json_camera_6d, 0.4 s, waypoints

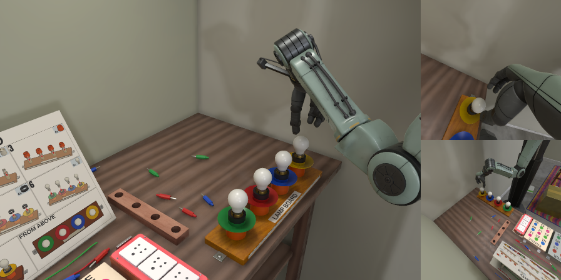R 265 -46 948, -1 87 48, 77 -30 56, 62, tips 18 15 149, 31 96 150, 8 96 150, -13 48 76. Base. Camera 1447, 1 -88 -48
{"arm": {"position": [0.265, -0.046, 0.948], "rotation": [-0.632, -0.380, 0.675, 0.775, -0.302, 0.556], "gripper": 0.062, "thumb": [0.018, 0.015, 0.149], "index": [0.031, 0.096, 0.150], "middle": [0.008, 0.096, 0.150], "ring": [-0.013, 0.048, 0.076]}, "base": [0.000, 0.000, 0.000]}

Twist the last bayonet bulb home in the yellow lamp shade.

{"arm": {"position": [0.266, -0.084, 0.927], "rotation": [-0.759, -0.322, 0.566, 0.651, -0.364, 0.666], "gripper": 0.070, "thumb": [0.019, 0.012, 0.149], "index": [0.031, 0.101, 0.150], "middle": [0.008, 0.101, 0.149], "ring": [-0.013, 0.048, 0.078]}, "base": [0.000, 0.000, 0.001]}
